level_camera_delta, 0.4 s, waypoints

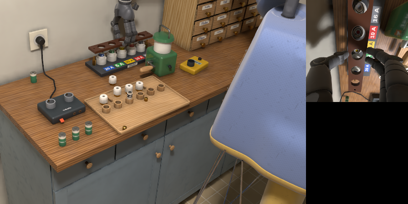R -66 841 1708, -1 100 -1, 67 0 -75, 48, tips 0 -35 176, 15 35 178, -15 35 178. Camera 1817, 5 57 82, 100 -9 0

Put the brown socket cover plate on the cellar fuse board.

R501502503501501499485t500524492i500481495m500481495
